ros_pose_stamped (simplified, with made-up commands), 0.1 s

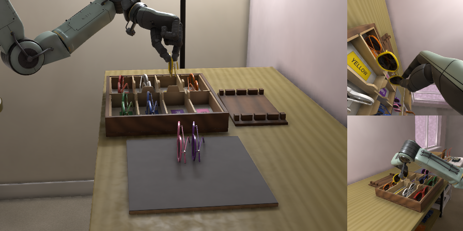R 638 36 149, 5 -75 -66, 98 -10 19, 0, tips 19 46 148, 22 63 150, 8 54 75, -13 52 67. Base. Camera 426 -1301 467, 15 93 -35, 99 -16 0
pose: {position: {x: 0.6375, y: 0.0363, z: 0.1493}, orientation: {x: 0.700, y: 0.584, z: -0.240, w: 0.333}}
gripper: {position: 0.0000}
thumb: {thumb_x: 0.0195, thumb_y: 0.0456, thumb_z: 0.1484}
index: {index_x: 0.0222, index_y: 0.0629, index_z: 0.1504}
middle: {middle_x: 0.0082, middle_y: 0.0541, middle_z: 0.0752}
ring: {ring_x: -0.0135, ring_y: 0.0522, ring_z: 0.0670}
base: {forward: 0.0000, left: 0.0000, turn_left: 0.000}

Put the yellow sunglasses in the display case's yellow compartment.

pose: {position: {x: 0.6375, y: 0.0527, z: 0.1200}, orientation: {x: 0.693, y: 0.596, z: -0.236, w: 0.330}}
gripper: {position: 0.0002}
thumb: {thumb_x: 0.0213, thumb_y: 0.0554, thumb_z: 0.1454}
index: {index_x: 0.0234, index_y: 0.0531, index_z: 0.1469}
middle: {middle_x: 0.0082, middle_y: 0.0533, middle_z: 0.0759}
ring: {ring_x: -0.0135, ring_y: 0.0523, ring_z: 0.0670}
